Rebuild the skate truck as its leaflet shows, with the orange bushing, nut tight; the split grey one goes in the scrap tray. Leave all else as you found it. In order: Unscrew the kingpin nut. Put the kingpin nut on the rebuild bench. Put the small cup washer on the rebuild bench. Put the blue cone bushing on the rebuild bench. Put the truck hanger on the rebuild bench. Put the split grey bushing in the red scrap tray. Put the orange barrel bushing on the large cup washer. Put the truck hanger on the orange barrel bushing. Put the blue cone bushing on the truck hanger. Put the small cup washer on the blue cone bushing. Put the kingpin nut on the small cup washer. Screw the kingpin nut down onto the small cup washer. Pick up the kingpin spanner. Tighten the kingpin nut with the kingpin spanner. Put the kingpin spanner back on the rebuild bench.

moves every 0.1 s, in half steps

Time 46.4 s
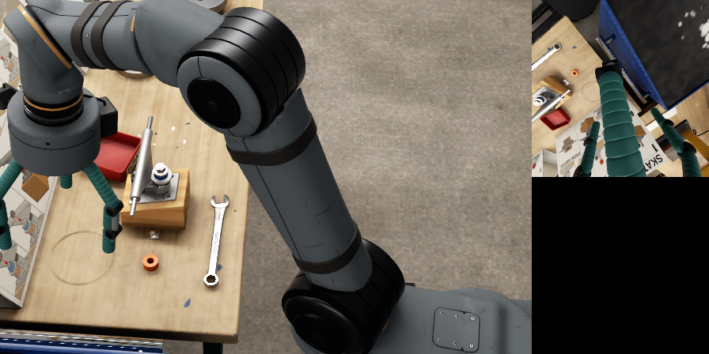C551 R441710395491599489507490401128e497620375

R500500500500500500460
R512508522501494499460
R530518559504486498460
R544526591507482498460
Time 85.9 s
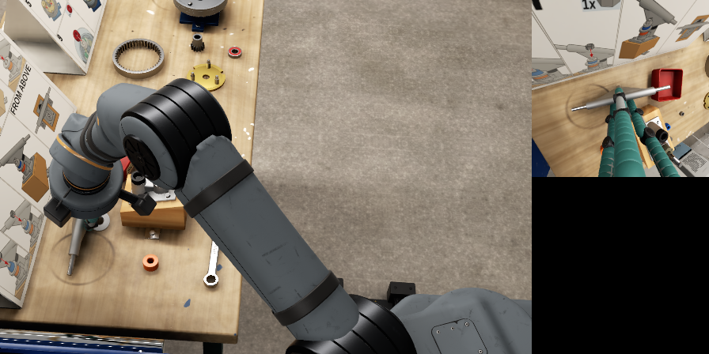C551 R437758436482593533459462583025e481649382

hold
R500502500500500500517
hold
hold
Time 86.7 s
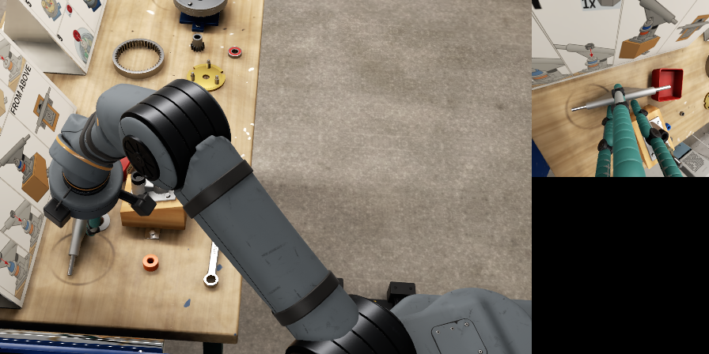C551 R437758436482593533459462583042e481649382

R507470490
R508452488492510509496e525464488
R510440493477528525500e539448514
R518436504464544535500e552440535
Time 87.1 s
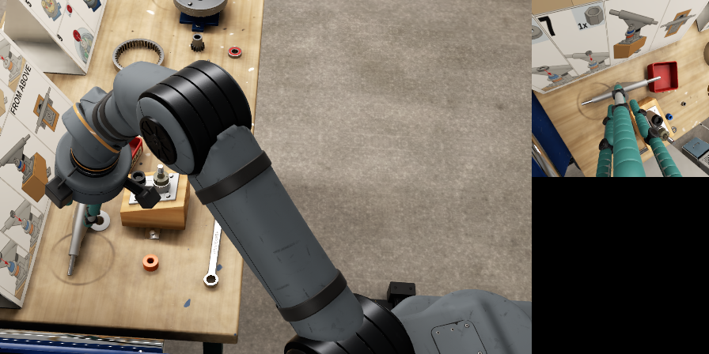C551 R439747434476593527476468591038e486641381

R529436516456550541500e566452541
R539438520450552541500e573468542
R547440523446554540500
R556448525442554538500
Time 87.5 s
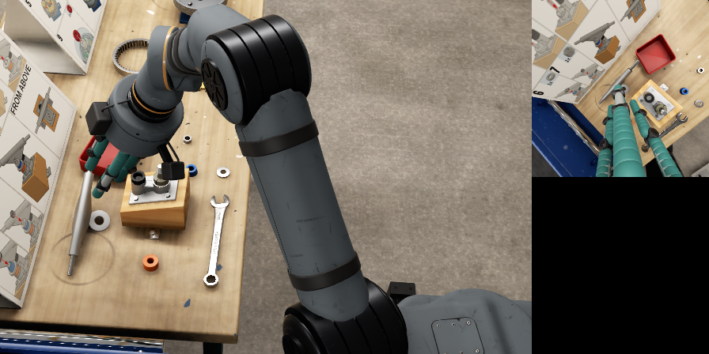C551 R448734438456590507520503598038e501633390

R562458531437552534500
R567470534434550529500
R572482535431548526500
R572498532428546523500
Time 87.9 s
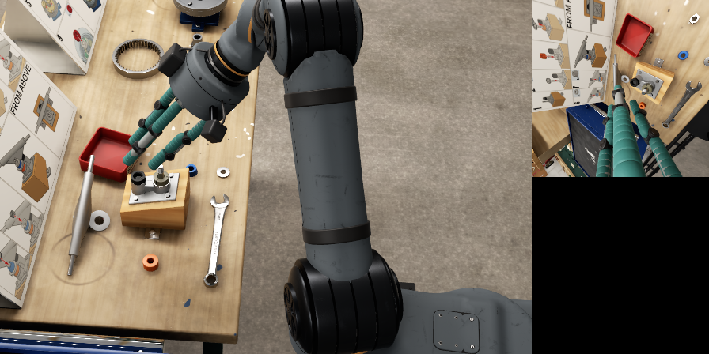C551 R463729445437577486548552571038e515634407

R569516532427542519500
R553532525431536515500
R533542515441528510500
R514536505459518508500
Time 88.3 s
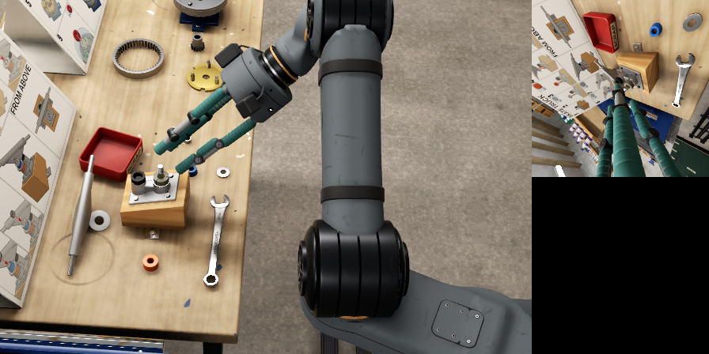C551 R473736449425560470554580526038e528647428

R506520500480510503500
hold
hold
hold
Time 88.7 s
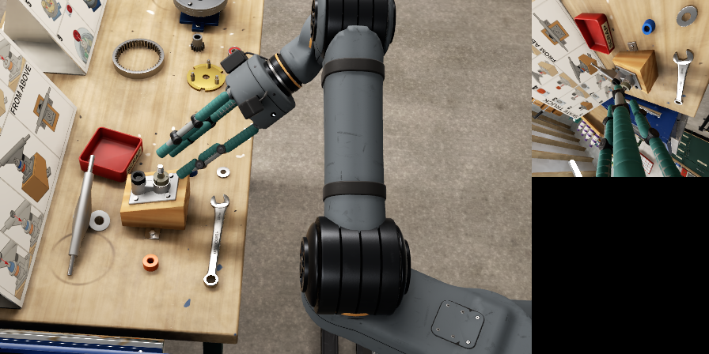C551 R473737449424558470554582521038e530651432

R484514496501498501500
R473528491
R471528489
R481520493
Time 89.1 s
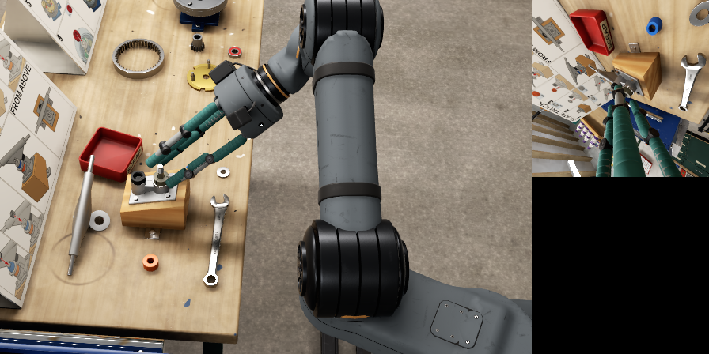C551 R468742447424557469553582522038e527654432

R490512496
R496506499
R497504500
R499502499
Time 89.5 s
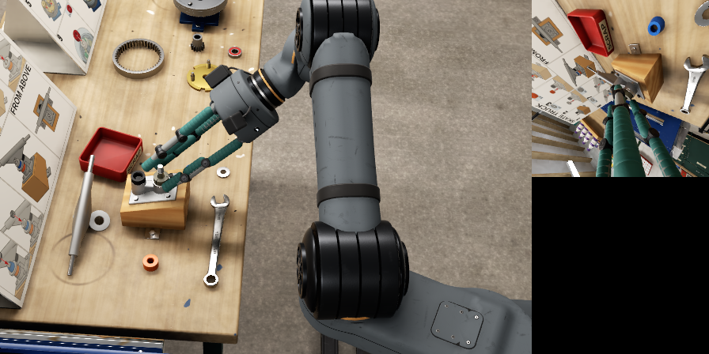C551 R467743447424557469553582522038e526655432

hold
R500498500500500500488
hold
R500500500
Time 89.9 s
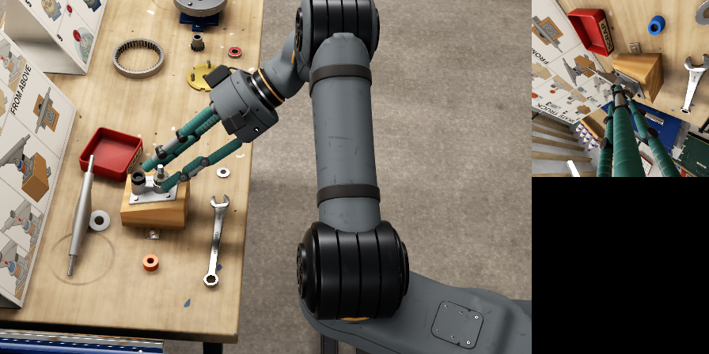C551 R467743447424557469553582522032e525655432

hold
hold
hold
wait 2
R500478500
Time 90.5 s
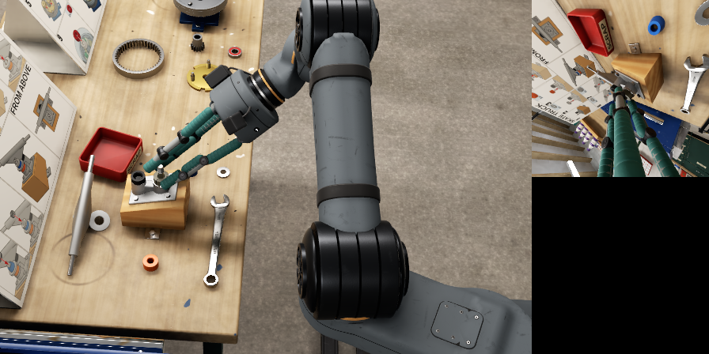C551 R467743447424557469553582522029e526655432

R500456500
R500444500
R499446501
R486458509501500499500
